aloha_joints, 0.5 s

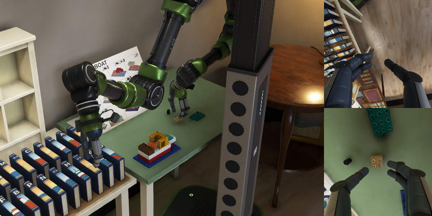R joints -72 -24 105 -39 -89 -76, 205 -52 797, -1 0 -100, -88 47 1, 41, tips 0 -30 145, 12 29 147, -12 28 147. L joints 80 31 96 -35 -102 -136, 114 781 1127, 0 0 -100, -77 64 0, 28, tips 0 23 145, 12 -22 147, -12 -21 146. Torso joints 731. Base. Camera -534 1718 1967, 36 -78 -51, -91 -42 1
[1.402, 0.544, 1.684, -0.603, -1.781, -2.366, 0.22, 0.000, 0.023, 0.145, 0.012, -0.022, 0.147, -0.012, -0.021, 0.146, -1.262, -0.423, 1.825, -0.677, -1.557, -1.322, 0.33, 0.000, -0.030, 0.145, 0.012, 0.029, 0.147, -0.012, 0.028, 0.147, 0.731, 0.000, 0.000, 0.000]

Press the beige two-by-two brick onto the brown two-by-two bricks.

[1.402, 0.544, 1.684, -0.603, -1.781, -2.366, 0.22, 0.000, 0.023, 0.145, 0.012, -0.022, 0.147, -0.012, -0.022, 0.146, -1.256, -0.429, 1.801, -0.685, -1.536, -1.303, 0.32, 0.000, -0.030, 0.145, 0.012, 0.028, 0.147, -0.012, 0.029, 0.147, 0.731, 0.000, 0.000, 0.000]
